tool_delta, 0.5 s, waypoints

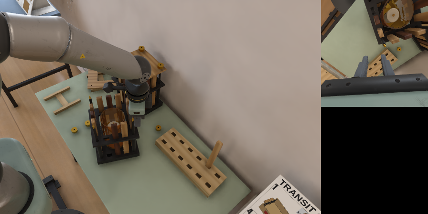R -34 679 487, 0 100 0, -2 0 100, 30. Base. Camera 985, 5 78 62, 100 -6 0

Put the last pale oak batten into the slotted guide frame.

R306469522500500565500 B500500500
